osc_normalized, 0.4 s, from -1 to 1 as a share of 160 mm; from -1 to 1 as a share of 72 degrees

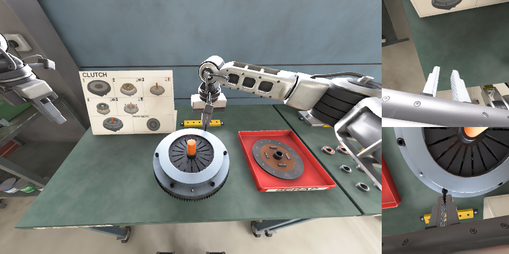R 488 -58 145, 0 0 -100, -11 99 0, 5. L 419 419 232, 0 0 -100, -34 -94 1, 24. Base. Head 0 45. Camera 121 0 493, 71 0 -71, 0 -100 0

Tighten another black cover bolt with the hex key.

[0.001, -0.009, -0.004, 0.001, -0.001, -0.182, 0.99, 0.000, 0.000, 0.000, 0.000, 0.000, 0.000, 0.57, 0.000, 0.000, 0.000, 0.000, 0.000]
